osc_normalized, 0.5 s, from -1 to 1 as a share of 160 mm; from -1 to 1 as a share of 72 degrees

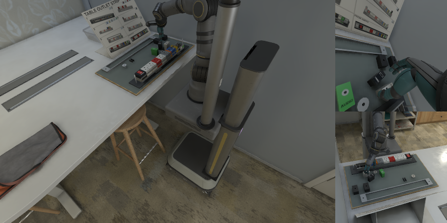R 472 -188 1093, -1 2 -100, 61 -79 -2, 56, tips 13 5 104, 18 73 105, 3 74 105. Base. Camera -225 619 1607, 42 -48 -77, -80 -60 -6

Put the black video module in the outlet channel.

[0.046, -0.001, -0.056, -0.002, 0.001, -0.059, -0.40, 0.000, 0.000, 0.000, 0.000, 0.000, 0.000, 0.000, 0.000, 0.000, 0.000, 0.000, 0.000]
